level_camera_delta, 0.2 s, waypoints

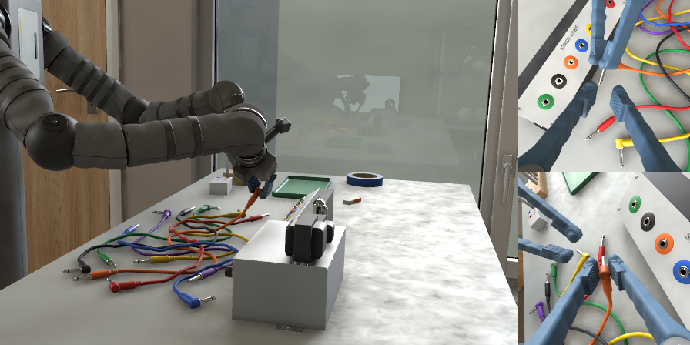R 9 290 1363, 13 61 78, 81 39 -44, 12. L -8 275 1431, 27 66 -70, -95 29 -10, 19. Camera 388, 0 18 98, 100 -2 0

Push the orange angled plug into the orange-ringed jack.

R511493500485534505488 L480470540505465513500
